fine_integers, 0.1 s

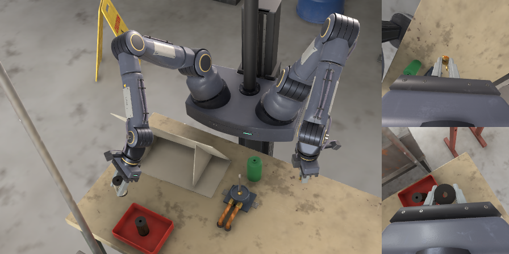R 621 -270 983, 48 -31 -82, -54 -84 0, 38. L 381 322 1015, 0 0 -100, 88 47 0, 15. Base. Camera 1262 407 2247, -58 -32 -75, -39 92 -9
62075,-26951,98258,27298,-8047,8574,3845,38109,32192,101486,16169,26922,0,1529,0,0,0

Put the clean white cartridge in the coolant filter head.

60742,-22194,100579,27517,-7590,8629,108,38093,32183,101482,16167,26924,0,0,12,16,0
